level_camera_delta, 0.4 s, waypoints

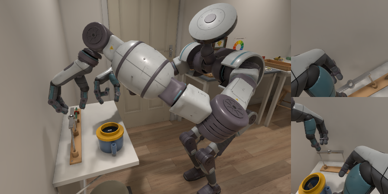R -167 329 689, 23 74 -63, -94 0 -34, 28, tips 21 24 153, 22 91 155, 9 54 93. L -255 278 529, 1 100 0, 94 -1 35, 36, tips 22 -30 154, 30 -86 155, 6 -86 155. Base. Camera 1352, 0 42 91, 100 -1 0

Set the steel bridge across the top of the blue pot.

R486487577496500498491t500508499i502489499m500500500 L500500500499500500500t500500499i500500500m500500500 B500500500
